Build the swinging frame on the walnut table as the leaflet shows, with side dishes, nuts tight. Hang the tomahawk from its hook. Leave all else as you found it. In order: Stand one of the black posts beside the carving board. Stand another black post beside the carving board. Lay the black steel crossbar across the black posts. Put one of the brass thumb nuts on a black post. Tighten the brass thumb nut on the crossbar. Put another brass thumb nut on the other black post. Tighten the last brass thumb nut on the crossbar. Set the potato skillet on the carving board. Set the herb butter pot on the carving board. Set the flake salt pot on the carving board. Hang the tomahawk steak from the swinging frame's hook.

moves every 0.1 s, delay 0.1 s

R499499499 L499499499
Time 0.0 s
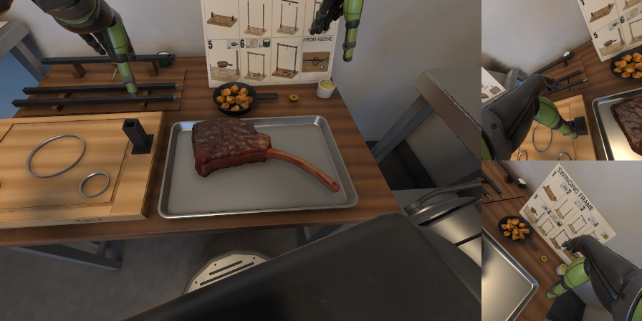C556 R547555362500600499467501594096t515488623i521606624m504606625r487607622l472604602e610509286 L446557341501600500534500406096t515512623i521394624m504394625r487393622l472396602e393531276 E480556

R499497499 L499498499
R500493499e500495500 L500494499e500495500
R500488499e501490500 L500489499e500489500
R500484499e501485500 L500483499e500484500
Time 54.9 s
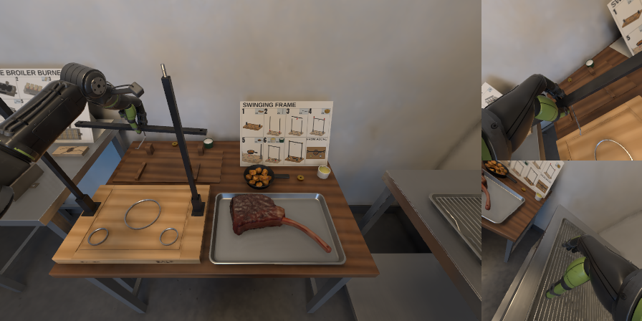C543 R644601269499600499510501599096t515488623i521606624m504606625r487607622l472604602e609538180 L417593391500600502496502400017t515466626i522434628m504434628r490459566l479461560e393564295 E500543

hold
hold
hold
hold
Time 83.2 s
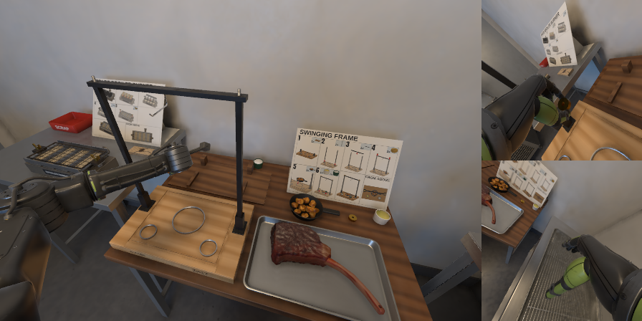C537 R650573227499600500537501593096t515488623i521606624m504606625r487607622l472604602e590536152 L434616391480594529560535428014t515473624i515434625m506455563r490458556l478459551e398574308 E516537

L501477459503511498500
L503474458503513498500
L505472461503514498500
L508470464502514498500
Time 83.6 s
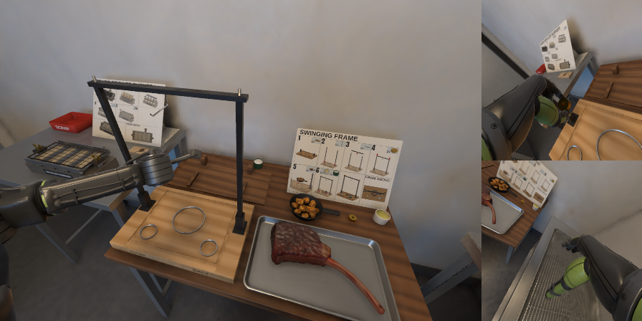C537 R650573227499600500537500593096t515488623i521606624m504606625r487607622l472604602e591536152 L435606375488592537547538420014t515473624i515434625m506455563r490458556l478459551e385568297 E516537

L511467468501515498500
L513464473500516498500
L512468479499514498500
L507482489
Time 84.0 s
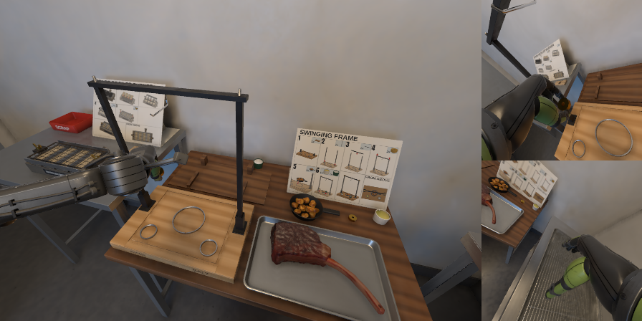C537 R650573227499600500537500593096t515488623i521606624m504606625r487607622l472604602e591536152 L441591362499592540530539413014t515473624i515434625m506455563r490458556l478459551e378561288 E516537

hold
L500500502500501500500
hold
hold
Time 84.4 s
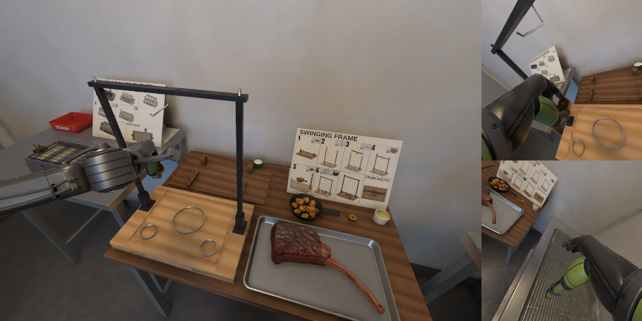C537 R650573227499600500537500593096t515488623i521606624m504606625r487607622l472604602e591536152 L442589361501592540526538411014t515473624i515434625m506455563r490458556l478459551e378561287 E516537

B501502502
L500499500 B507508509
B515517520
B524527532
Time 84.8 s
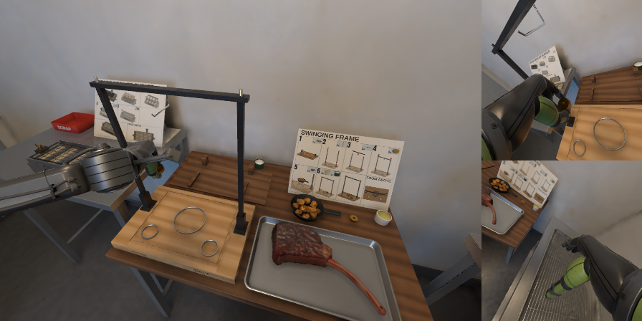C537 R649574227499600501537500593096t515488623i521606624m504606625r487607622l472604602e590536157 L442588361501592540526539411014t515473624i515434625m506455563r490458556l478459551e376561289 E516537

B531537542
B536544549
B539547553
B540548554
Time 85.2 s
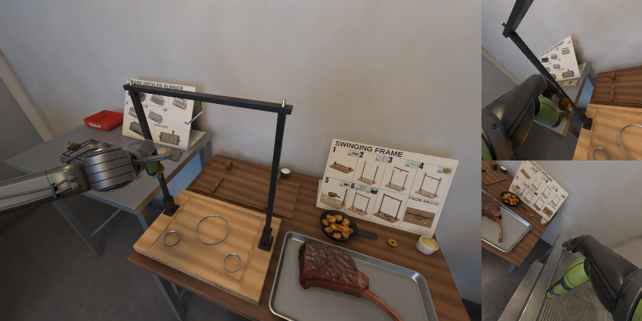C537 R649573228499600500536501593096t515488623i521606624m504606625r487607622l472604602e590536157 L441589361501592539526538411014t515473624i515434625m506455563r490458556l478459551e374561287 E516537

B539547553
B535543549
B530537542
B524528533
